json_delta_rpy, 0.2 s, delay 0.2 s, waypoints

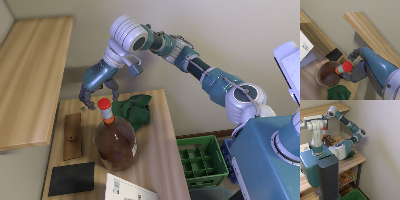R 467 -237 1146, 1 1 -100, 96 28 1, 54, tips 14 12 125, 24 81 125, 6 81 125, -10 41 61, -21 40 56. Base. Camera 353 155 1620, -4 -63 -78, -100 9 -1

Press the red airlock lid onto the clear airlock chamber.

{"arm": {"position": {"x": -0.7, "y": -0.1, "z": 7.8}, "rotation": {"roll": -0.3, "pitch": -0.2, "yaw": -0.4}, "thumb": {"thumb_x": 0.2, "thumb_y": -0.6, "thumb_z": 0.0}, "index": {"index_x": -0.4, "index_y": -0.3, "index_z": 0.0}, "middle": {"middle_x": -0.1, "middle_y": -0.1, "middle_z": -0.1}, "ring": {"ring_x": 0.0, "ring_y": -0.3, "ring_z": 3.0}, "little": {"little_x": 0.1, "little_y": -0.2, "little_z": 3.1}}, "base": {"forward": -0.1, "left": 0.1, "turn_left": 0.0}}
